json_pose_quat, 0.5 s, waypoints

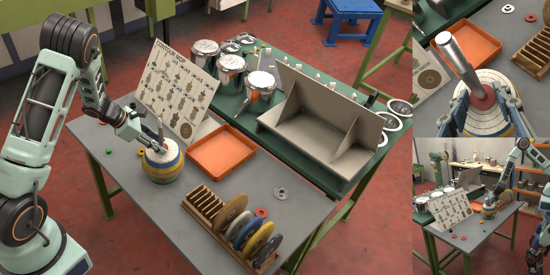R 543 95 160, 50 -40 -77, -63 -78 0, 44. Base. Camera -34 -514 1046, 57 40 -71, 61 -79 4
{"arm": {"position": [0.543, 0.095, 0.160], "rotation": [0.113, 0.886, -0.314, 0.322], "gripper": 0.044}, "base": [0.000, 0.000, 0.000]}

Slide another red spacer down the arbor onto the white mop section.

{"arm": {"position": [0.542, 0.096, 0.160], "rotation": [0.116, 0.887, -0.314, 0.318], "gripper": 0.062}}
